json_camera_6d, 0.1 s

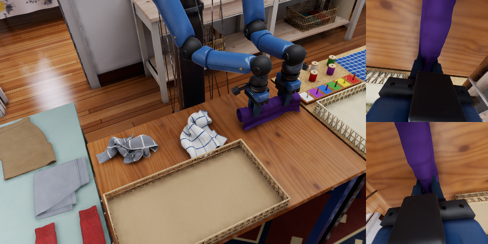R 289 -42 1175, 6 70 71, 40 64 -66, 24. L 420 -90 1210, 6 69 72, -40 -64 65, 25. Base. Camera 872, -7 -71 -70
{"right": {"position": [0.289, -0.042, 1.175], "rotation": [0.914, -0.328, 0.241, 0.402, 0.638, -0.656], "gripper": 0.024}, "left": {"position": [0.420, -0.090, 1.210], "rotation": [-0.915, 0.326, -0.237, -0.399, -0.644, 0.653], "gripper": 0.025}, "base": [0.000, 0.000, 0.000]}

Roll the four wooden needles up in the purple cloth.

{"right": {"position": [0.291, -0.033, 1.177], "rotation": [0.913, -0.331, 0.238, 0.403, 0.653, -0.641], "gripper": 0.015}, "left": {"position": [0.423, -0.080, 1.212], "rotation": [-0.914, 0.329, -0.238, -0.402, -0.657, 0.638], "gripper": 0.015}, "base": [0.000, 0.000, 0.000]}
